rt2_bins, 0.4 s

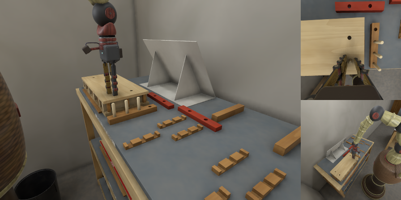R 517 -6 106, 0 1 -100, -23 -97 -1, 27. Base. Camera 184 -571 321, 64 67 -38, 71 -70 -3

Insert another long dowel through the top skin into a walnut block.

0 133 110 153 128 128 128 201 128 128 128
